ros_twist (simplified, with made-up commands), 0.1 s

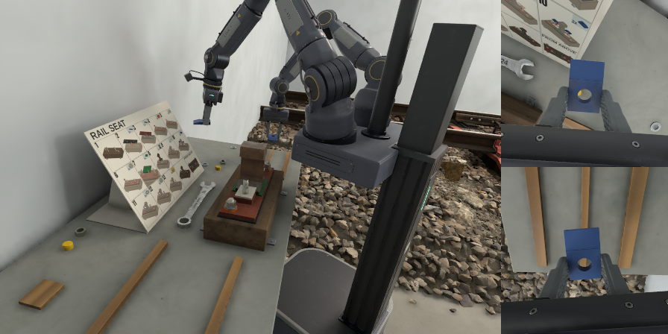R 444 -88 95, 0 1 -100, 80 60 0, 40. L 514 256 204, 10 13 -99, 80 -60 0, 40. Base. Camera -324 949 514, 59 -69 -42, -73 -68 8

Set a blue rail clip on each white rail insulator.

right_twist: {linear: {x: 0.000, y: 0.000, z: 0.000}, angular: {x: 0.00, y: 0.00, z: 0.00}}
right_gripper: {position: 0.000}
left_twist: {linear: {x: -0.140, y: 0.043, z: 0.115}, angular: {x: 0.00, y: 0.01, z: -1.27}}
left_gripper: {position: 0.030}
cmd_vel: {linear: {x: 0.000, y: 0.000}, angular: {z: 0.00}}
